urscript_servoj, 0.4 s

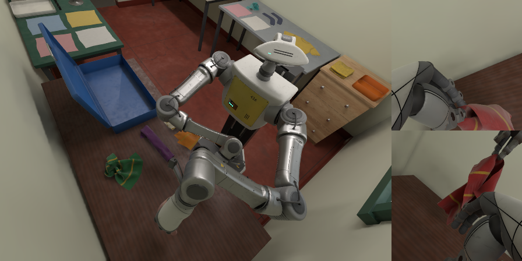R joints 82 13 -84 116 26 -107 110, 538 164 968, 31 2 -95, 95 7 31, 49, tips 13 19 134, 26 84 135, 7 83 135, -11 43 71. L joints 82 46 -48 91 66 -102 63, 732 175 1143, -17 -3 -98, -97 -15 17, 0, tips 18 -47 132, 25 -60 135, 6 -58 134, -11 -47 60. Torso joints 680. Base. Camera 789 230 1776, -44 -32 -84, -74 66 14
servoj([1.4341, 0.2234, -1.4710, 2.0215, 0.4583, -1.8651, 1.9171]) # right
rq_move(135) # right
set_thumb([0.013, 0.019, 0.134]) # right
set_index([0.026, 0.084, 0.135]) # right
set_middle([0.007, 0.083, 0.135]) # right
set_ring([-0.011, 0.043, 0.071]) # right
servoj([1.4380, 0.8023, -0.8448, 1.5950, 1.1560, -1.7818, 1.1051]) # left
rq_move(255) # left
set_thumb([0.018, -0.047, 0.132]) # left
set_index([0.025, -0.060, 0.135]) # left
set_middle([0.006, -0.058, 0.134]) # left
set_ring([-0.011, -0.047, 0.060]) # left
set_torso([0.680])
set_base([0.000, 0.000, 0.0000])

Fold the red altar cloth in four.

rq_move(134) # right
set_thumb([0.014, 0.019, 0.134]) # right
set_thumb([0.018, -0.053, 0.130]) # left
set_index([0.024, -0.056, 0.133]) # left
set_middle([0.006, -0.056, 0.133]) # left
set_base([0.000, 0.000, -0.0001])
